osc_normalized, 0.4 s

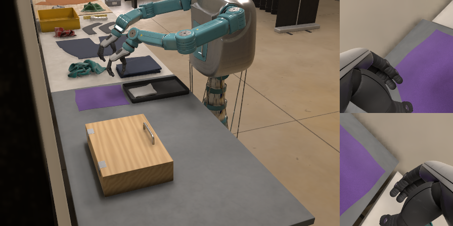R 620 -154 1003, 1 0 -100, 100 5 1, 35, tips 15 22 124, 21 72 125, 4 72 125. L 620 69 1002, 2 0 -100, -100 5 -1, 35, tips 15 -22 124, 21 -72 125, 4 -72 125. Base. Camera 975 1814 1736, -30 -82 -48, -94 35 0

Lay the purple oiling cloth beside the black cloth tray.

[0.044, -0.017, -0.001, 0.003, -0.002, -0.059, 0.27, 0.000, 0.000, 0.000, 0.000, 0.000, 0.000, 0.000, 0.000, 0.000, 0.018, -0.021, -0.002, 0.001, 0.010, 0.056, 0.27, 0.000, 0.000, 0.000, 0.000, 0.000, 0.000, 0.000, 0.000, 0.000, 0.000, 0.000, 0.000]
